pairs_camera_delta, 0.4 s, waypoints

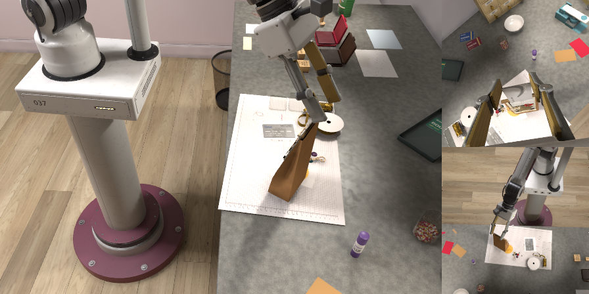R 186 -80 668, 51 79 35, -57 61 -54, 53. Camera 1444, 0 -70 -71

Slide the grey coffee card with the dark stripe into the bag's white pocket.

position x=-2 y=+4 z=+7 grip=-3
